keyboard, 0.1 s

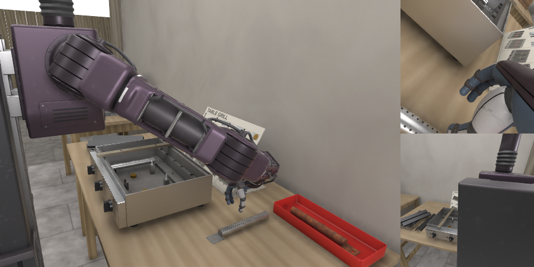R 129 488 778, 0 100 0, -51 0 86, 38, tips 12 14 105, 20 65 105, 6 64 105, -8 34 55, -17 32 50. Base. Camera 537, 1 31 95, 100 -3 0

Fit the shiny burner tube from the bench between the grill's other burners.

> d7 f10 s5
